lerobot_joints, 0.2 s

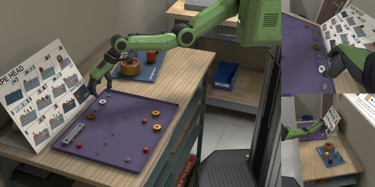R joints 56 -18 39 -61 -16, 716 69 65, 0 0 -100, 88 47 0, 43, tips 14 18 125, 24 76 125, 6 76 126, -10 40 66. Torso joints 687. Base. Camera 589 1433 918, -2 -84 -54, -100 4 -2
{"j1.pos": 56.2, "j2.pos": -17.8, "j3.pos": 39.4, "j4.pos": -61.2, "j5.pos": -16.5, "grip.pos": 45, "thumb_x.pos": 14.5, "thumb_y.pos": 17.8, "thumb_z.pos": 124.5, "index_x.pos": 24.0, "index_y.pos": 75.9, "index_z.pos": 125.3, "middle_x.pos": 6.0, "middle_y.pos": 76.2, "middle_z.pos": 125.8, "ring_x.pos": -9.9, "ring_y.pos": 39.9, "ring_z.pos": 66.2, "t1.pos": 687.5, "forward.pos": 0.0, "left.pos": 0.0, "turn_left.pos": 0.0}

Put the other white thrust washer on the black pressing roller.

{"j1.pos": 56.3, "j2.pos": -17.8, "j3.pos": 39.4, "j4.pos": -61.2, "j5.pos": -16.5, "grip.pos": 45, "thumb_x.pos": 14.6, "thumb_y.pos": 17.7, "thumb_z.pos": 124.6, "index_x.pos": 24.0, "index_y.pos": 75.9, "index_z.pos": 125.3, "middle_x.pos": 6.0, "middle_y.pos": 76.3, "middle_z.pos": 125.7, "ring_x.pos": -9.8, "ring_y.pos": 39.9, "ring_z.pos": 65.4, "t1.pos": 687.5, "forward.pos": 0.0, "left.pos": 0.0, "turn_left.pos": 0.0}
